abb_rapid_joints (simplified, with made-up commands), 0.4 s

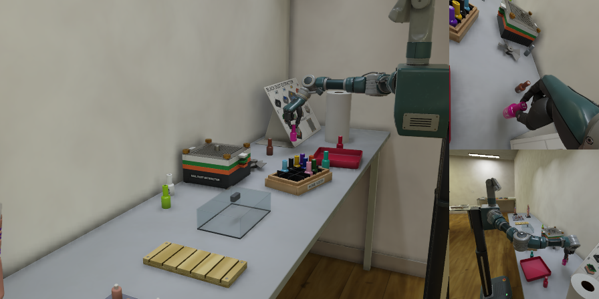R joints 61 69 -59 60 112 -70 -64, 557 -485 1021, 0 0 -100, 70 71 0, 7, tips 15 30 124, 16 58 126, 6 44 68, -10 40 60, -21 40 54. Torso joints 787. Base. Camera 124 1592 1488, 34 -90 -27, -94 -35 -2
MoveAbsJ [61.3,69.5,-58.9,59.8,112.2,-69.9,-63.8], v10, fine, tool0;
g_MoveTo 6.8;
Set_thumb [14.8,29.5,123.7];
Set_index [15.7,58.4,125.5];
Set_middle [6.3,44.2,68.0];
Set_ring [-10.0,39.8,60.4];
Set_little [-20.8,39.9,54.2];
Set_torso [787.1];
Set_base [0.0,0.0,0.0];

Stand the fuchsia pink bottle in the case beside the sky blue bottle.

MoveAbsJ [64.8,73.2,-61.1,78.4,111.8,-70.8,-56.0], v300, fine, tool0;
g_MoveTo 0.0;
Set_thumb [16.8,42.6,120.5];
Set_index [17.7,45.7,120.5];
Set_middle [6.3,44.2,65.4];
Set_ring [-10.0,40.9,57.7];
Set_little [-20.9,39.9,51.9];
